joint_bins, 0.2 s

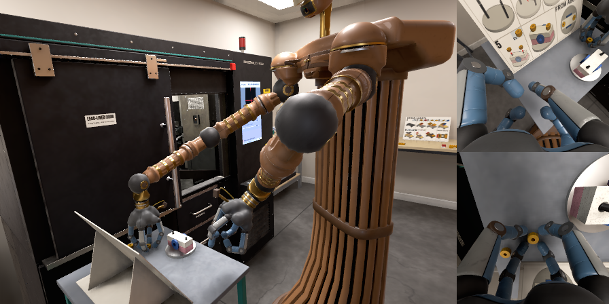R joints 15 61 -86 49 65 -74 -46, 815 -97 880, 0 0 -100, 14 99 0, 37, tips 0 -28 178, 28 0 179, 0 28 179, -28 0 179. L joints 44 85 -140 134 2 -78 -105, 567 183 1009, 71 -1 -71, 48 -72 50, 14, tips 0 0 178, 34 0 132, 0 -34 132, -34 0 132. Torso joints 530. Base. Camera 665 937 1492, -22 -95 -22, -97 23 -5

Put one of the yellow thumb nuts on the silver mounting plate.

128 128 128 128 128 128 128 38 128 131 128 124 128 128 128 124 128 131 128 129 128 128 128 128 128 128 128 19 128 128 128 128 128 128 128 128 128 128 128 128 128 128 128 128
